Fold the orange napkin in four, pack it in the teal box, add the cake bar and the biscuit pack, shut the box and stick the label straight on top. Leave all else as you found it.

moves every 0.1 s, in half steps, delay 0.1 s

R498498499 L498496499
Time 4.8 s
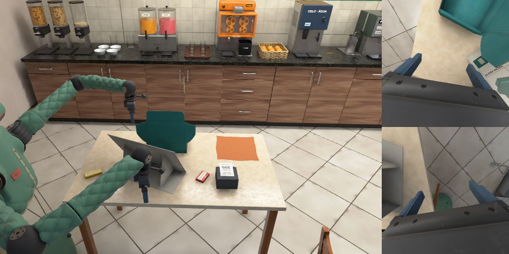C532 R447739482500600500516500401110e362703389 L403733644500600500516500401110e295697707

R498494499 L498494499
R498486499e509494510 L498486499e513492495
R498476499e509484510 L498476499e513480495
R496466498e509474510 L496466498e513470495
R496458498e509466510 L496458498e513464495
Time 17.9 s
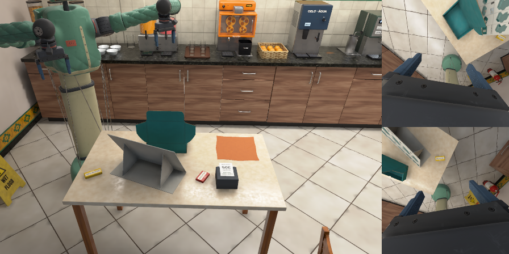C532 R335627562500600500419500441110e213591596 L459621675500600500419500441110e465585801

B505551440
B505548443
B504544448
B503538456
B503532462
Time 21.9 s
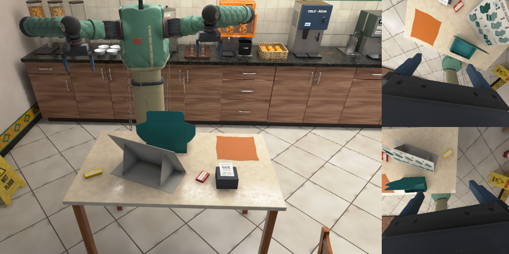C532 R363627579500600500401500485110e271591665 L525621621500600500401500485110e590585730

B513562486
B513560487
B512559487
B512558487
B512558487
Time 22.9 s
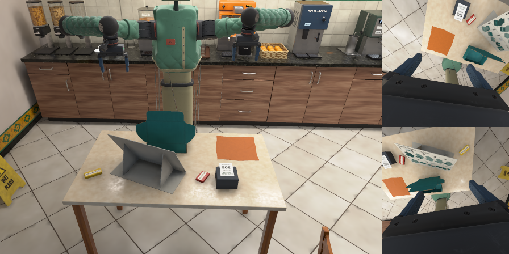C532 R406627578500600500400500494110e322591673 L572621605500600500400500494110e646585707

B509544490
B508540491
B507536492
B507534493
B507532493
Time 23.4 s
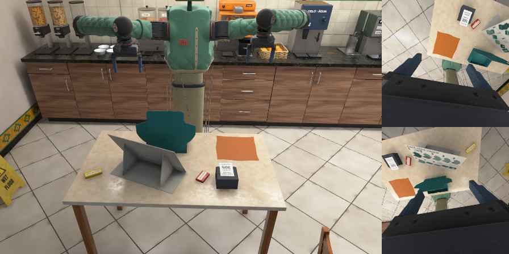C532 R422627577500600500400500498110e341591675 L589621598500600500400500498110e666584697

B505526494
B504523495
B504520496
B503516496
B502511497
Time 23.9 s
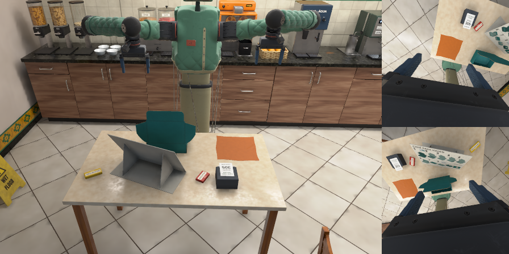C532 R431627576500600500400500500110e353591676 L598621593500600500400500500110e678584691

B502507499
hold
hold
hold
hold
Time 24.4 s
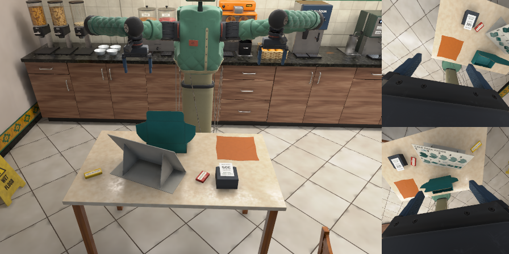C532 R433627576500600500400500501110e355591676 L601621592500600500400500501110e681584689

hold
hold
R518502508501504492460 L501510507500504500460
R542510514503510479460 L500524511500508500460
R575522523507522459460 L500546515500516500460
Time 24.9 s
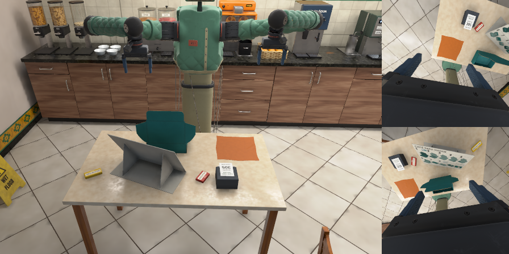C532 R435627576502600500400502502110e355591675 L600622592500600500400500502110e681585690

R603530529514532445500e499554487 L500564520500522500460
R620536531521538437500e499562487 L500576524500526500460
R630536534530546432500 L501580527500528500473
R625534534540550435500 L502580525500526500500e507532499
R621534534548554436460 L501582527500528500500e505530498
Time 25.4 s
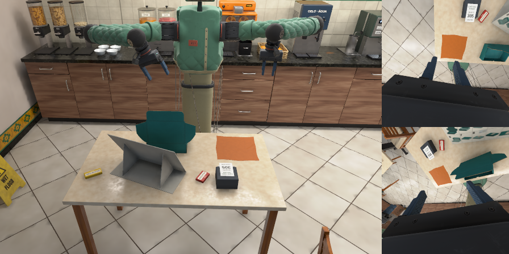C532 R462636582549587507417544534088e353605675 L601640597500600500402500522041e685593692

R611534530555556441470 L501580527500528500500e505532498
R606536528562556444500 L501582527500528500500e507536499
R601538523567558449500 L499582526499528502500e502534495
R594542520571558453500 L501582527500528500500e502534495
R587548517576558457500 L501582527500526500500e501532494
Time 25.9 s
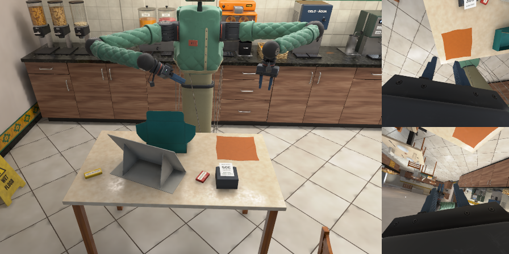C532 R492646589588547505474540588040e351624675 L601662603500600500411500546041e689601696

R583554515579556461500 L500582524500526500500e502534495
R578562513580556463500 L500580524500528500500e501528494
R572570510581558466500 L501582527500528500500
R567580512583558471500 L501580527500528500500
R562588514584556474500 L499580526500528500500
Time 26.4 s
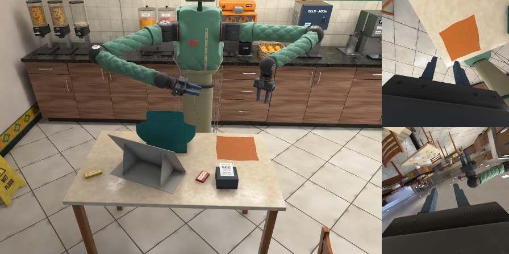C532 R514662592596519477528470591040e355635673 L602685610500600500426500567041e691610698

R558596517584556478500e559502445 L500580524500526500500e495528487
R553606519584556483500e570508441 L500582524498526499500e494526489
R549612524582556488500e577514440 L500580524498528499500e493524490
R545616531580556492500 L499580526500528500500
R541614536574554496500 L499578526500526500500
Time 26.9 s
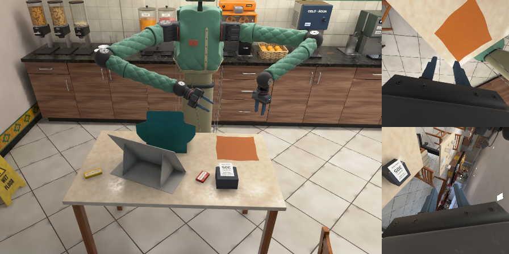C532 R530689596579532448548414520040e369636660 L603709616500600500446500584041e692617699

R539614539572552499500 L499580526500526500500
R536616547571554503500 L499580526500528500500e490528483
R534614550567552508500e599540454 L499580526500528500500e489526480
R534614557563550511500e602542458 L499580526500528500500e484528482
R532614560563552515500 L499584526500528500500e488534482
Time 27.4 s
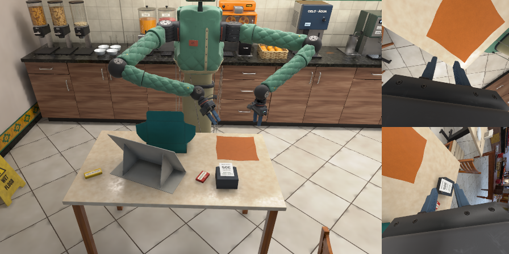C532 R540721607553568448537427442040e391647648 L603731622500600500469500595041e691624697

R530612566561548521500 L500580524497526501500e487532481
R528608569557546523500 L499580526498526499500e484532477
R525600572551542527500 L499576526500526500500e484532477
R521588566546536529500 L498568523500524500500e482530477
R517570556537528525500 L499556517498520499500
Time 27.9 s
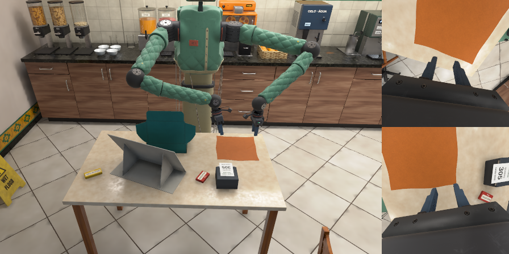C532 R549751623520595477510475404040e418661641 L604753628500600500493500600041e689632695

R514554548530522522500 L498542514498516499500
R507536534519514515500 L497528512500510500500
R503518519511508509500 L499516508500506500500
R500506509505504504500
L498498504
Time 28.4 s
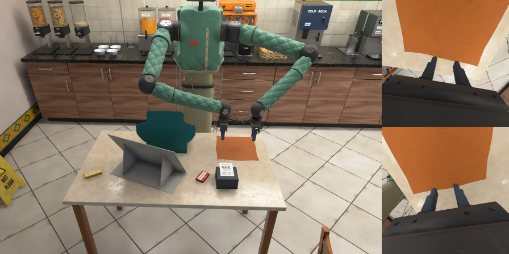C532 R553765634500600499494499400040e432669641 L604765631500600500506500600041e687636693

hold
hold
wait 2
R497496501
R497494503 L497494503
hold
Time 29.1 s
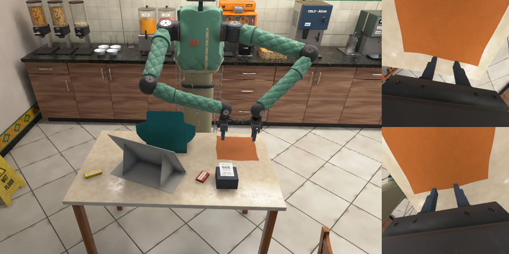C532 R553765634500600500493500400040e433670641 L604765632500600500506500600041e687636693

hold
L498496504
hold
R497506501 L499506502
R497522501 L497522501
R496542500 L496542500
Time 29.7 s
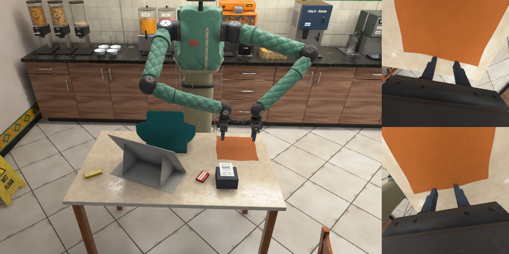C532 R553766634500600500493500400040e433670641 L604766632500600500506500600041e687637693

R496558500 L496558500e474530469
R496562500 L498560499500498500500e473532468
R497552501498498499500 L498552499e476530474
R497538501 L497538503
R499524502 L497524503
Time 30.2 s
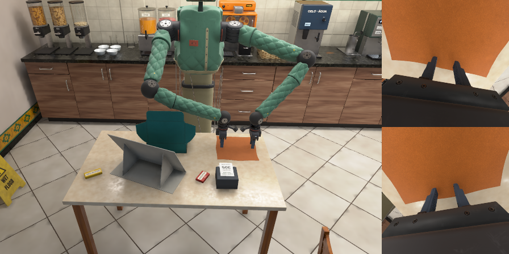C532 R552781634500600500494500400040e435678644 L604781631500600500506500600041e683643688

R498514504 L498514504
hold
hold
hold
R502500501500500500490 L502500501500500500490
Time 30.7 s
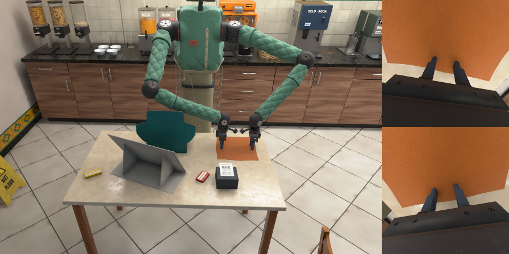C532 R552783634500600500494500400040e436680645 L603783631500600500506500600041e682645687

R504500502500500500490 L505500502500500500490
R505500502500500500490 L508500501500500500490
R506500501500500500490 L508500501
R506500501500500500490 L507500503
R504500502500502500490 L505500502
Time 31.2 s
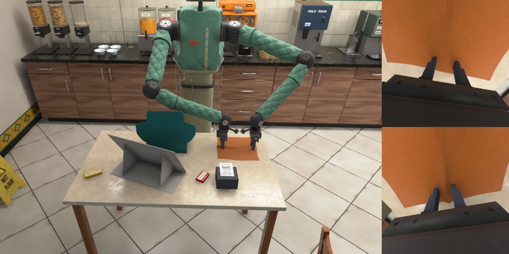C532 R554783633500600500495500400029e437680645 L605783631500600500506500600041e682645687

R504500502500502500490 L505500502
R504500502500500500490 L506500501500500500490
R505500502500500500490 L508500501500500500490
R505498502500500500493 L508496501500500500490
R505482502500500500495e511490494 L505480502500500500490
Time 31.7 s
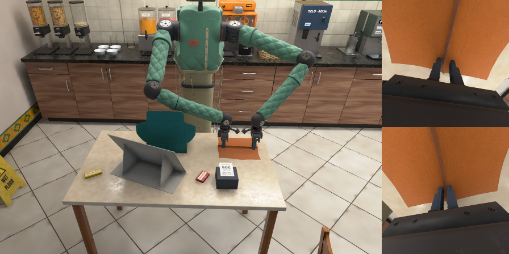C532 R555783633500600500494500400009e439680645 L607783631500600500506500600012e683645688

R504458502e505478489 L504458502500500500495
R504428502e500468485 L504430502498500499490
R503412503e498462484 L505412504
R507404503e501458483 L505404502
R509408500e506458483 L509408500
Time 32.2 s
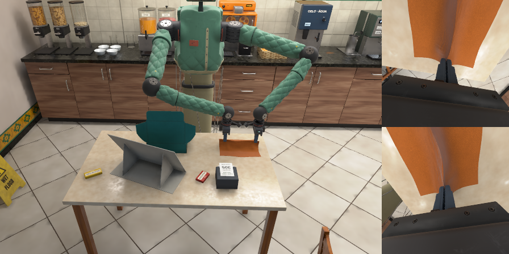C532 R557768633500600500494500400002e438673642 L609768631500600499506501600002e688638694

R521418492e518464484 L520418494
R535428481500498500500e535470485 L533428484
R555444470e558478488 L554444472503498499500
R569454458500498500500e575482490 L569454463501496498500
R567468462500498500500 L568466465500496500500
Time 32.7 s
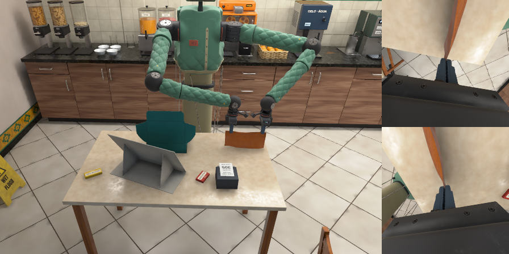C532 R567749628500600500495500400002e443663637 L619749626500600500505500600002e694629703

R559474467498496499500 L557474471
R539478476 L540478479
R522484486 L521484487
R507492494 L507490494
Le492500483
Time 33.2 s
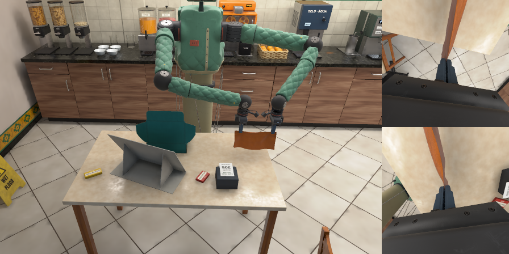C532 R579744620500600500497500400002e456660636 L631745619500600500504500600002e697627708

hold
L499498502500498500500
L500498504
hold
hold
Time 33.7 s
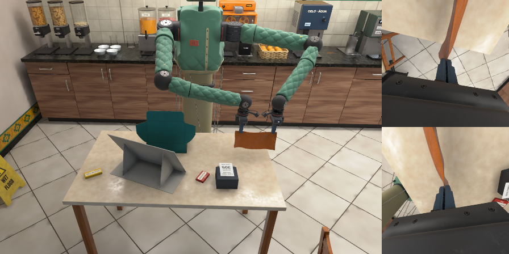C532 R579745620500600500497500400002e457660636 L631744619500600500503500600002e697626708

hold
hold
L495498502
hold
hold
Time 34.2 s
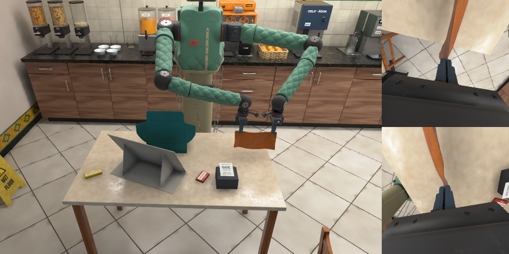C532 R579745620500600500497500400002e456660636 L630745619500600500503500600002e697626708

L498496504
hold
R498500505 L498500505
R498514514 L498514514
R498534523 L498532525
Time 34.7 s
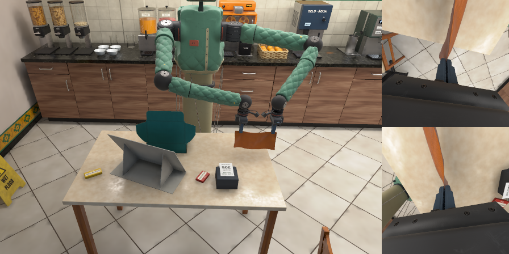C532 R579745621500600500497500400002e457660636 L630745620500600500503500600002e697626708

R499552537 L499550537
R499562548e519540515 L501562547e495522491
R500566559e519542517 L501566557e497522497
R500560564e519544517 L499560565e497522503
R499560572e517548521 L501560572
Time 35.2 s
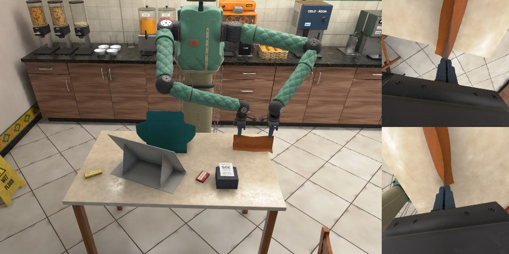C532 R580761632500600500497500400002e458668639 L631761631500600500503500600002e697630709

R499556572e517544521 L501556572
R500552570e517542521 L500552570
R499546565e518540519 L499546565
R500544564e518538519 L498542563e504534521
R500536555e518532519 L499536556e506532520
